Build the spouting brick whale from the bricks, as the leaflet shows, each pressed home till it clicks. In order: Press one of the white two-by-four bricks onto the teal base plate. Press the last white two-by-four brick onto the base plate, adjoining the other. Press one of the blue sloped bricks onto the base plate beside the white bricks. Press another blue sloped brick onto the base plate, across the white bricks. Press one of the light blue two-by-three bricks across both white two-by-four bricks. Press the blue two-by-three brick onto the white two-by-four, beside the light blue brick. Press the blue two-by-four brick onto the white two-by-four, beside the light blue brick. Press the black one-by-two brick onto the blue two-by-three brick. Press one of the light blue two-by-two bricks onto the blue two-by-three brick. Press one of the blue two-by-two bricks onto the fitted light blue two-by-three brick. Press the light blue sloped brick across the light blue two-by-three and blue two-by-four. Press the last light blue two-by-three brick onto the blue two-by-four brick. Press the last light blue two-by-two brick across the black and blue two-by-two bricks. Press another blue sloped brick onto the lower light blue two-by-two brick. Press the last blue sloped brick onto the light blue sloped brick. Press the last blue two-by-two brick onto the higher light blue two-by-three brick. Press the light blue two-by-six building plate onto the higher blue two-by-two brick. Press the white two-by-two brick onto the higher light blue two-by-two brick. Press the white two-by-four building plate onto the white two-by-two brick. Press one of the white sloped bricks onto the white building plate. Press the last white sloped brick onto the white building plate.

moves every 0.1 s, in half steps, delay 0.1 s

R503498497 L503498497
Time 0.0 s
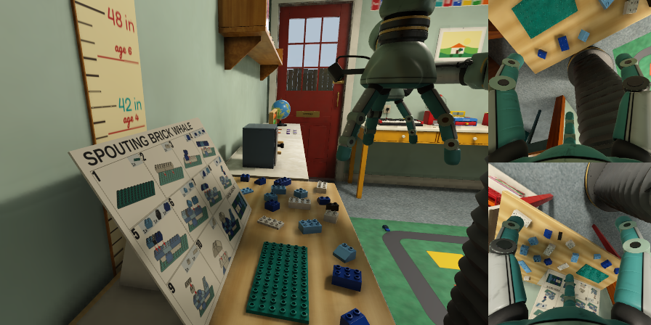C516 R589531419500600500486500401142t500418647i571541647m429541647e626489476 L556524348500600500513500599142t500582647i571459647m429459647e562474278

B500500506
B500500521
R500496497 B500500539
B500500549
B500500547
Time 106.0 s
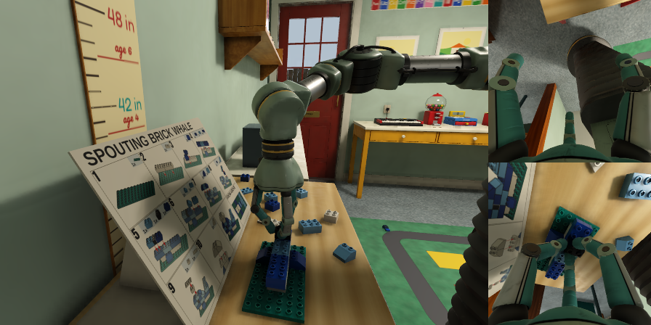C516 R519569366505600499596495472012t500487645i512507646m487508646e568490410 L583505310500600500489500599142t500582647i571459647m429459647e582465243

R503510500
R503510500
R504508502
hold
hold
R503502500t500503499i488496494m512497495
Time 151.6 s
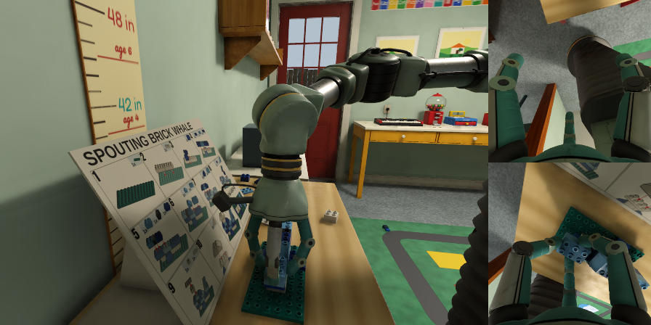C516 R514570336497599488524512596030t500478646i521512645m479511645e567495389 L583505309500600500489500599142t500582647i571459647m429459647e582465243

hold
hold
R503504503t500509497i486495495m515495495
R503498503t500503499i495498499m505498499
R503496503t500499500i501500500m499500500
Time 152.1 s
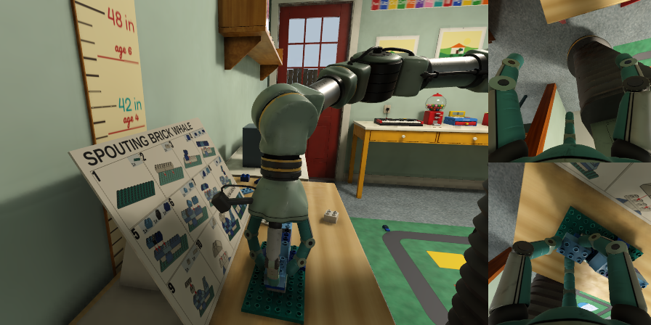C516 R514570336498599489524512596031t500478646i521512645m479511645e567495388 L583505310500600500489500599142t500582647i571459647m429459647e582465243

R503496503t500498500i502501500m499501500
Rt500497500i502502500m498502500
R504494502t500496500i503503500m497503500
R504490502t500494500i505504501m495504500
R504488502t500494500m496503501
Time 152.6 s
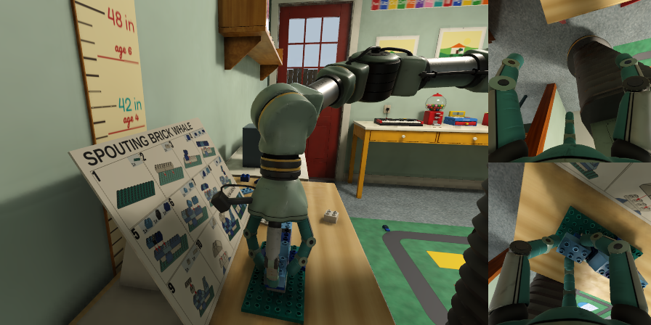C516 R514570336498599488524512596041t500473646i525514645m475514645e567494389 L583505310500600500489500599142t500582647i571459647m429459647e582465243

R503480503i502501501m498502501
R503472503t500499501i500500501m500500501
R503460510500498500500
R506456523501496502500
R511460564503488500500
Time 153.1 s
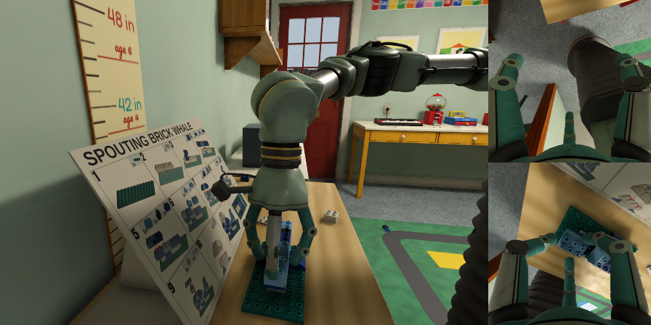C516 R514565337498599488523512596046t500469647i527516647m473515647e567492390 L583505310500600500489500599142t500582647i571459647m429459647e582465243

R514470605504480502500
R515482638506474501500
R517488649506472501500
R517494649506472501500
R517496649506470501500
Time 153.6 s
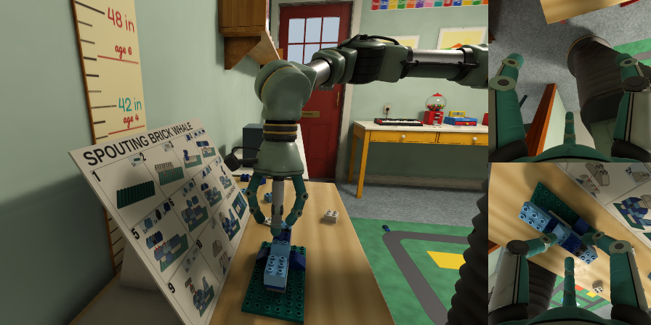C516 R516560364498600492506509599046t500469647i527515647m473515647e569484414 L583505310500600500489500599142t500582647i571459647m429459647e582465243

R518502648506470501500
R517502647506470501500
R517506647506472501500
R515508648506472501500
R517512647506472501500
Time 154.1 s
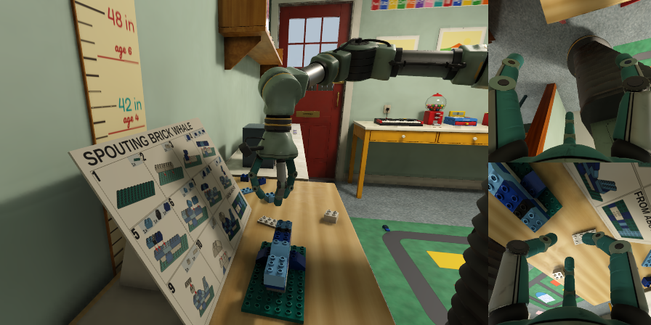C516 R520561396499600495484505599046t500469647i527515647m473515647e578483436 L583505310500600500489500599142t500582647i571459647m429459647e582465243

R517514647507472499500
R517520644507472499500
R516526639506472498500
R514534621504476499500
R512540596504480499500
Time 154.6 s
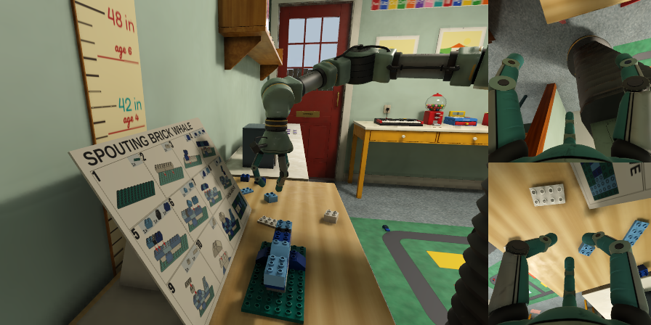C516 R523567426500600499464501593046t500469647i527515647m473515647e586485449 L583505310500600500489500599142t500582647i571459647m429459647e582465243

R510538562503488500500
R507530533
R503516510
hold
hold
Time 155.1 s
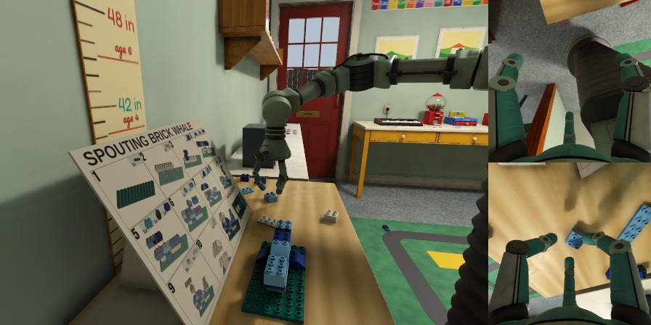C516 R524573435500600500459501591046t500469647i527515647m473515647e588488452 L583505310500600500489500599142t500582647i571459647m429459647e582465243

hold
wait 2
R502510499500498500500
R502522499
R503532500
R503532500
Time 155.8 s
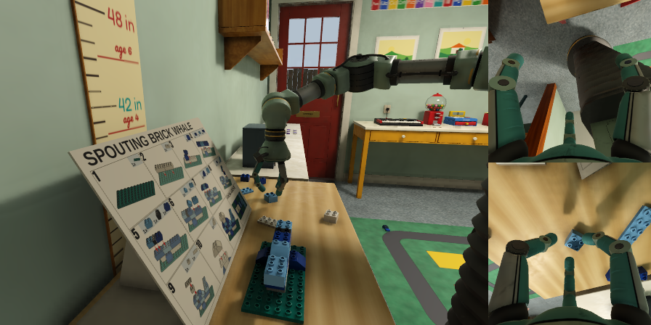C516 R523575435500600500459500591046t500469647i527515647m473515647e587491451 L583505310500600500489500599142t500582647i571459647m429459647e582465243

R503524500
R503516497
hold
hold
hold
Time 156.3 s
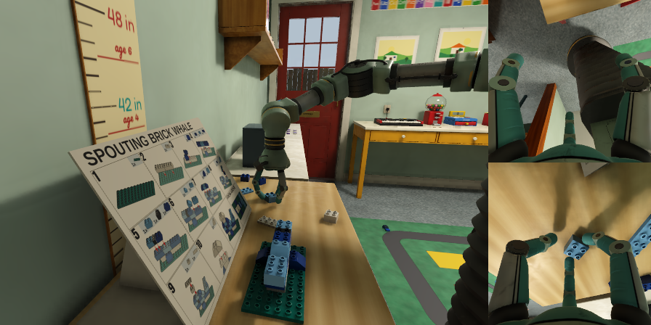C516 R523580435500600500459500591046t500469647i527515647m473515647e587493450 L583505310500600500489500599142t500582647i571459647m429459647e582465243

Rt500505500i496498500m504498500
Rt500513500i490494500m511494500
R503498500t500513500i490494500
Rt500506500i489494500m511494500
Rt500502499i497499499m503499499
Rt500504498i492497496m508497496
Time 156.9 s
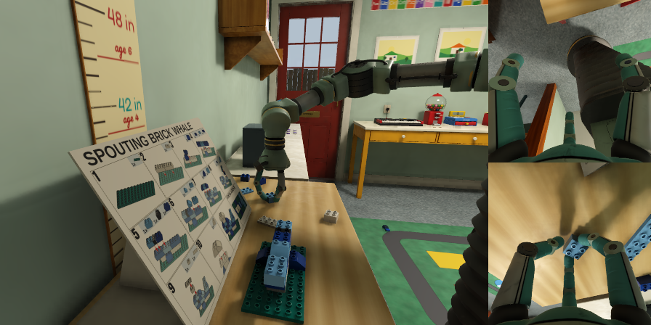C516 R523580435500600500459500591029t500481647i522511648m479510648e587493451 L583505310500600500489500599142t500582647i571459647m429459647e582465243

R503500497t500509496i486494493m514494493
Rt500513493i480491489m520490489
Rt500510495i480492490
Rm520492490
Rt500507497
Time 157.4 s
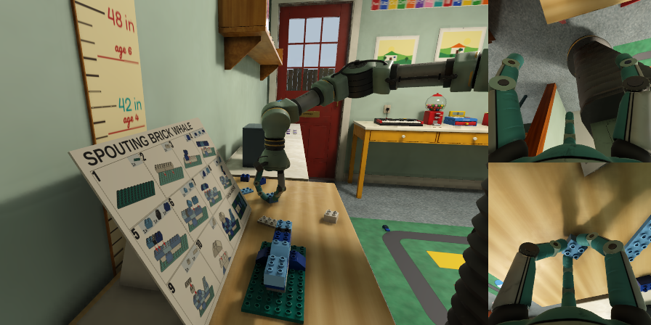C516 R523580435500600500459500591022t500487644i521509646m479508646e587493450 L583505310500600500489500599142t500582647i571459647m429459647e582465243

Rm520493491
hold
Rt500507496i480493491
hold
hold
R503486497
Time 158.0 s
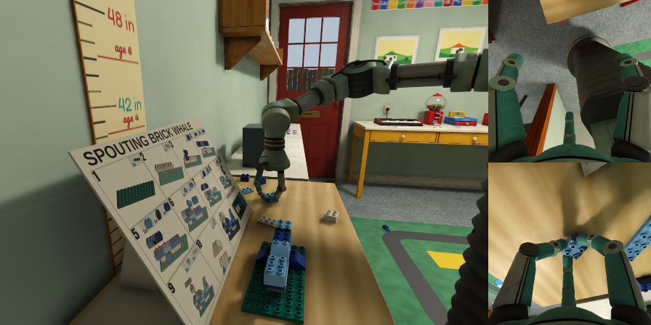C516 R523580435500600500459500591023t500487644i521509646m479508646e587493450 L583505310500600500489500599142t500582647i571459647m429459647e582465243

R503474497
R502454490501496502500m521494491
R503438475501492502500
R503430443501480502500
R502432411500468500500
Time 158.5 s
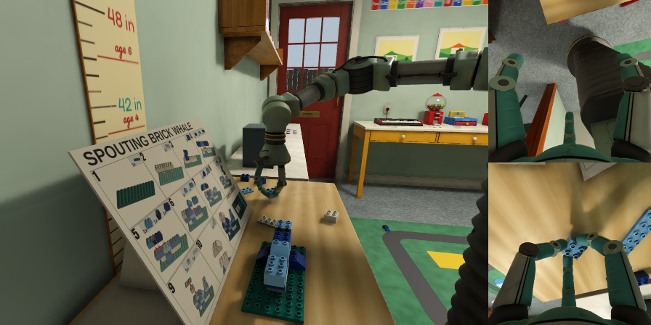C516 R523573433500600500456500590022t500487644i521509646m479508646e587488451 L583505310500600500489500599142t500582647i571459647m429459647e582465243

R501442378500456500500
R501452359500450500500
R502462348500446500500
R502470345500444500500
R501478344501442502500
